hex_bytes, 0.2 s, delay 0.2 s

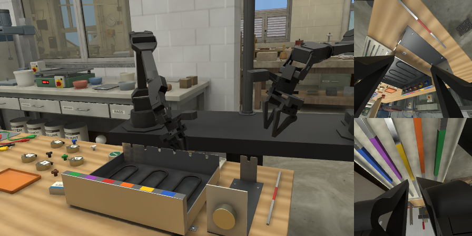R 9 408 914, 42 87 -27, 42 8 90, 15. L 238 248 703, -37 93 0, 0 -1 -100, 66. Camera 1239, -1 28 96, 100 5 0

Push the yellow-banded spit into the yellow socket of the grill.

7E0806847800800800C5C800800800800800800000
